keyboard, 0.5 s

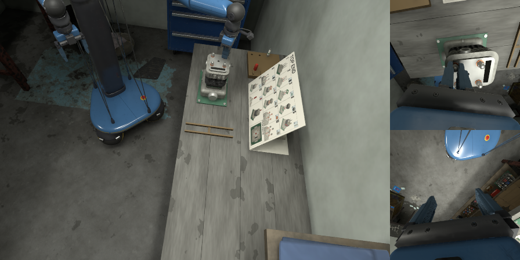R -492 853 899, 6 99 -8, 78 0 62, 94. L 216 833 933, 0 100 0, -39 0 -92, 13. Base. Camera 1046, 7 86 51, 100 -8 0

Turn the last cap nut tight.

L> e2 z15
